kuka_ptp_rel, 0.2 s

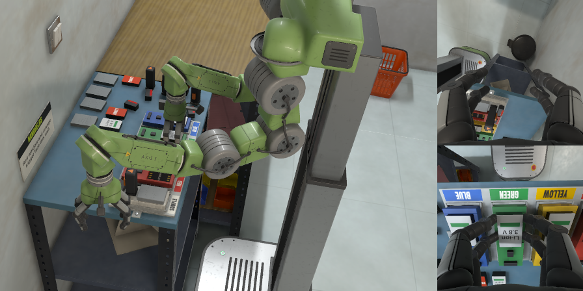R joints -23 -30 49 93 120 148 52, 358 -81 45, 0 0 -100, 0 100 0, 38, tips 18 -27 146, 18 27 146, -18 27 146, -18 -27 146. L joints 30 -15 83 49 69 -158 -126, 441 406 164, 0 0 -100, 96 27 0, 76, tips 18 46 146, 18 -46 147, -18 -46 147, -18 46 147. Torso joints 769. Base. Camera 127 1242 1226, 5 -74 -67, -99 -14 9

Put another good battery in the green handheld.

R: PTP_REL {A1 0.05, A2 -0.01, A3 -0.08, A4 0.15, A5 -0.14, A6 0.18, A7 -0.19}
R: GRIP(18.4)
R: SET_thumb({thumb_x 0.0, thumb_y -12.4, thumb_z 4.9})
R: SET_index({index_x 0.0, index_y 18.1, index_z 7.0})
R: SET_middle({middle_x 0.0, middle_y 17.9, middle_z 7.2})
R: SET_ring({ring_x 0.0, ring_y -17.9, ring_z 7.2})
L: PTP_REL {A1 -0.02, A2 0.03, A3 0.02, A4 -0.05, A5 0.01, A6 -0.02, A7 0.04}
L: GRIP(76.8)
